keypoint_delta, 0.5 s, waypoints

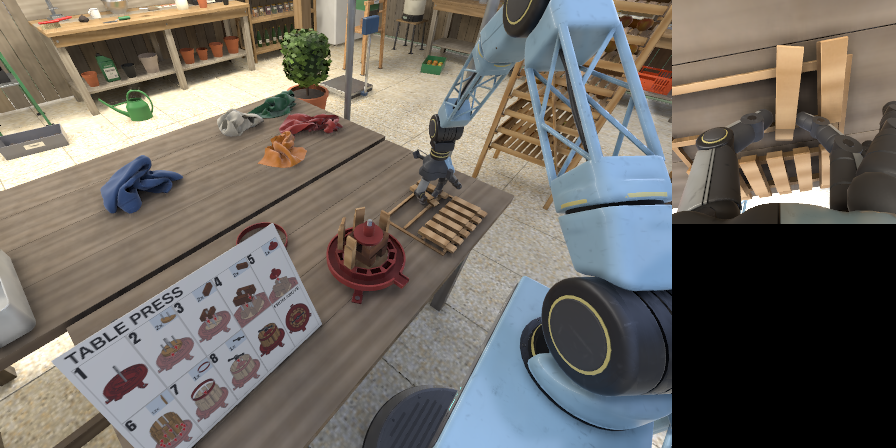R 355 715 889, 5 100 3, 82 -5 57, 30, tips 0 -27 176, 30 124 157, 0 26 178, -30 122 159. Camera 744, 1 70 72, 100 -2 0

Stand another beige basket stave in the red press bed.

R501497500503501505493501498t500504500i500497503m500497500r500501499
